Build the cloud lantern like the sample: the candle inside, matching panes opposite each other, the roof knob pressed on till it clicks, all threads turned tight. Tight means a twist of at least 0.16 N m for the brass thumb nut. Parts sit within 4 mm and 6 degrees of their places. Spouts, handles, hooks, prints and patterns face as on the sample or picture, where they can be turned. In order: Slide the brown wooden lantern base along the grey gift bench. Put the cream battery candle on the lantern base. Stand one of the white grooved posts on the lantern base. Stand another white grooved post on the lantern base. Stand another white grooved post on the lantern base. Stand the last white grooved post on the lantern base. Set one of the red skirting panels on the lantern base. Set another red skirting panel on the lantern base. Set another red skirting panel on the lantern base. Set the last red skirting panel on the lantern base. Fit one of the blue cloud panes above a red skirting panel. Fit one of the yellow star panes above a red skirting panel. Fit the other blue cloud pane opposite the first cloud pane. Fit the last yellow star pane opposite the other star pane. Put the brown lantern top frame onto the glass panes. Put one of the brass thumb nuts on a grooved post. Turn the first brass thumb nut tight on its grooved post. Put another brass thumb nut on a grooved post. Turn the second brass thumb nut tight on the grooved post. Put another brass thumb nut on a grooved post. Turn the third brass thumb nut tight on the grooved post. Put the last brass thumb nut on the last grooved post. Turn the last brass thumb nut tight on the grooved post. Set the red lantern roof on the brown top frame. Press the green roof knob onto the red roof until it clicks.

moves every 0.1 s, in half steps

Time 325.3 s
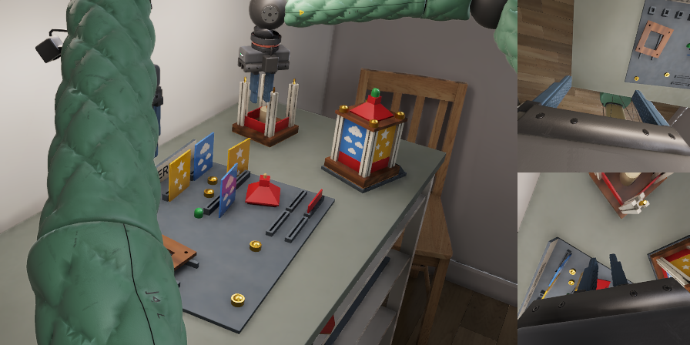C529 R514641584500600501593500537022e641568583 L465597415500600500552500585110e497586300

R555510407497536499500e524508510
R559516412498536501500e529516514
R564522416497538499500
R565524417499536498500
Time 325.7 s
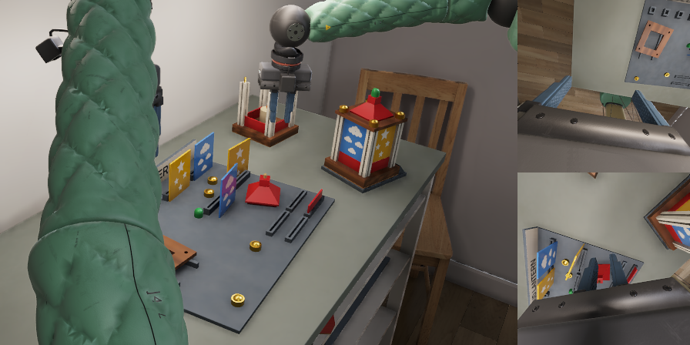C529 R526644564500600500600500510022e651568585 L466597415500600500552500585110e497586300

R564528416500536500500
R562534417498536501500
R560538418497536499500e509526513
R554546423499536498500e497530514
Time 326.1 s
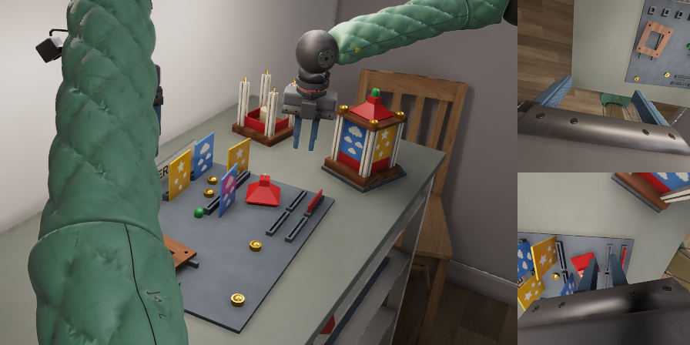C529 R540651546500600501598501482022e657569586 L466597414500600500552500585110e497586300

R547556430499536498500e488520508
R534558443497530499500e479512502
R522554461498522501500
R513542477500514500500
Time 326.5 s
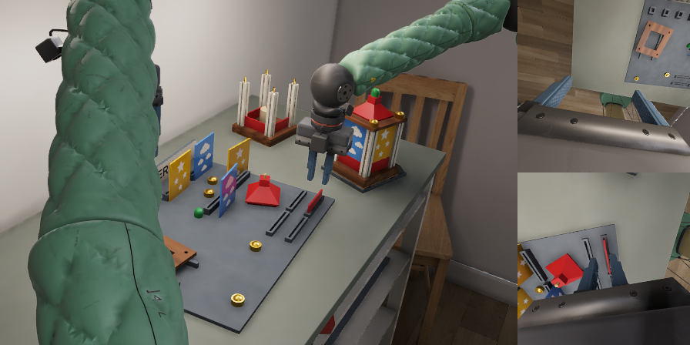C529 R547664533500600500592500460022e656571587 L465597415500600500552500585110e497585300

R506524494500506500500
R503512501
hold
hold
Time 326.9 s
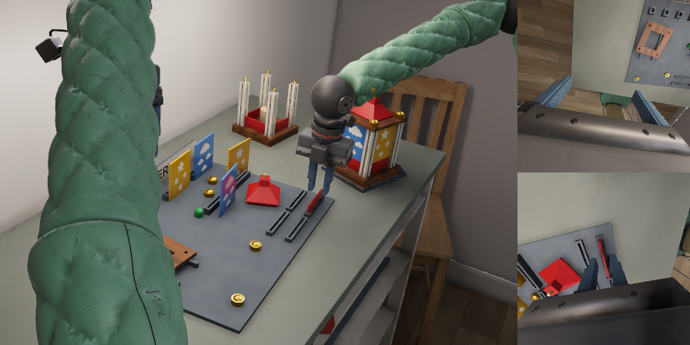C529 R547668533500600500591500458022e654573588 L465597415500600500552500585110e497585300

hold
hold
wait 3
R503504501
R503510501
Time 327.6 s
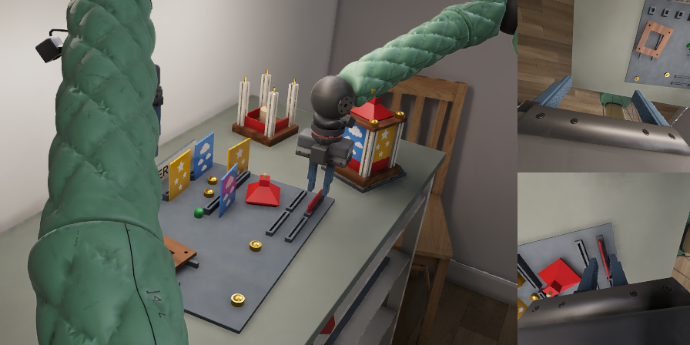C529 R547669533500600500591500458022e654573588 L465597415500600500552500585110e497585300

R502516499
R500522500
R501520502
R503512501
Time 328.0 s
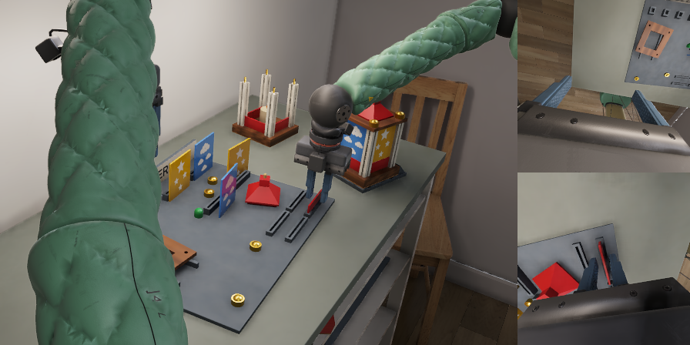C529 R547673533500600500591500458022e653575588 L465597415500600500552500585110e497585300

R504504499
hold
hold
R500496500500500500478
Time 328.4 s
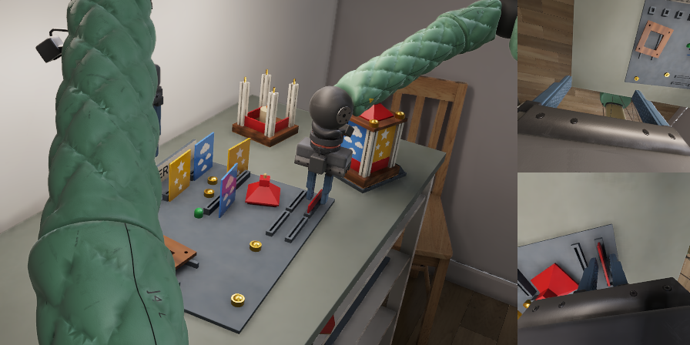C529 R547674533500600500591500458022e653575588 L466597415500600500552500585110e497585300

hold
R503498501
hold
hold
hold
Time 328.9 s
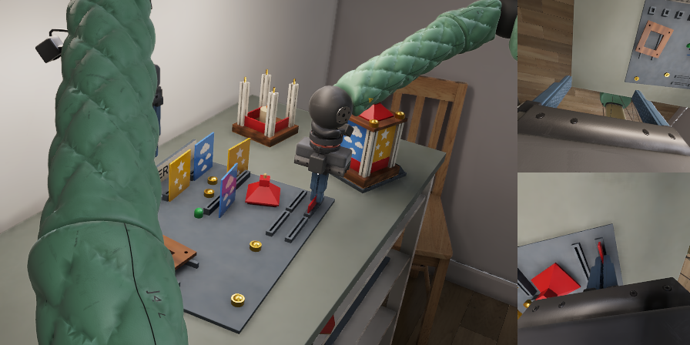C529 R547674533500600500591500458002e653575588 L465597415500600500552500585110e497585300

R503488501
R502476503500498500500
R498458516500492500500
R495442532498484501500e513490498
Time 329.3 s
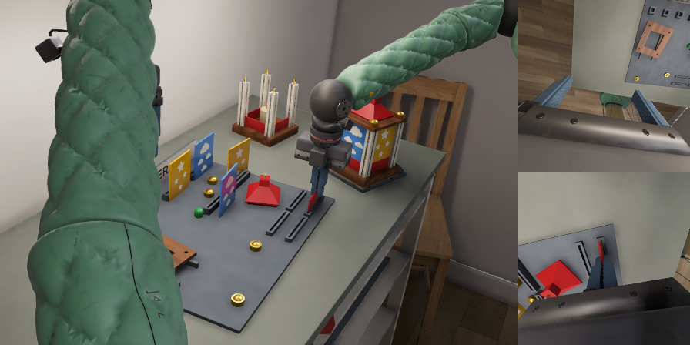C529 R547669534500600500592500460002e655574588 L465597415500600500552500585110e497585300

R491434554498474501500
R487432574498468501500
R485440585497466499500
R482446592498466501500
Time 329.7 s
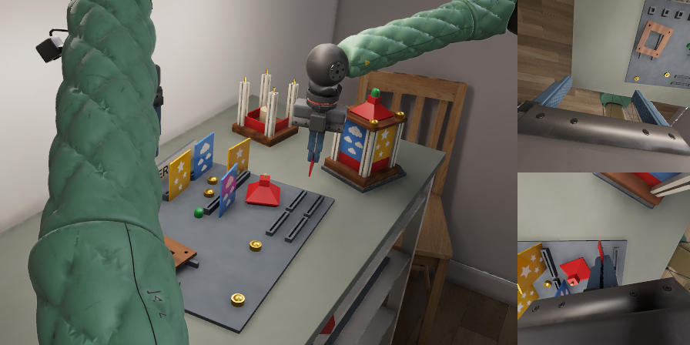C529 R544655549500600498598500482002e662574589 L466597415500600500552500585110e497585300

R482448594498466501500
R483452596500466500500e496504501
R483454596500466500500
R480454596498466501500
